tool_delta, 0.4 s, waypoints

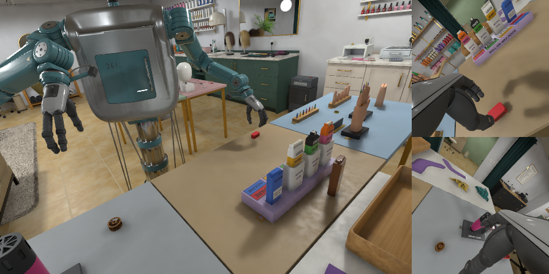R -382 215 500, 0 100 0, 12 0 -99, 96, tips 15 -12 123, 21 106 124, 4 106 125. L 206 439 976, 0 100 0, -69 0 72, 44, tips 15 -17 125, 21 -76 125, 4 -76 125. Base. Camera 1316, -5 45 89, 99 10 0

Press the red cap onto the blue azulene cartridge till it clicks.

R500500500 L501499514500500500492t501493499i501504500m500503500 B500500500
